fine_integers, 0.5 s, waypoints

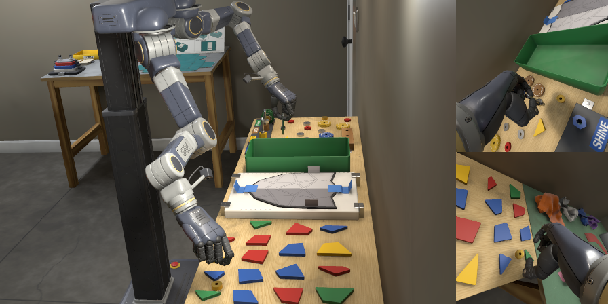R 299 -718 73, 0 0 -100, 81 -58 0, 24, tips 16 20 106, 17 74 108, 6 44 74, -10 40 66, -22 39 60. L 425 132 113, 0 0 -100, -81 58 0, 0, tips 18 -36 106, 19 -55 108, 7 -44 64, -10 -43 57, -22 -41 52. Base. Camera 537 -1763 775, -16 91 -38, 99 14 -8
29921,-71820,7310,-27922,-14354,-30,2399,1629,1977,10608,1676,7350,10770,591,4402,7434,-1008,4041,6612,-2154,3944,5962,42465,13185,11313,-14364,27881,-7,0,1766,-3610,10610,1871,-5464,10795,654,-4447,6382,-1049,-4285,5703,-2193,-4141,5229,0,0,0

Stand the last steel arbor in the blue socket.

29921,-71814,7280,-27921,-14352,-26,2420,1636,1929,10698,1676,7364,10775,592,4403,7445,-1010,4040,6614,-2130,3946,5973,34016,13065,10330,-14344,27935,81,0,1848,-4102,10403,1945,-4986,10504,647,-4431,6439,-1068,-4302,5665,-2160,-4139,5231,3,2,1
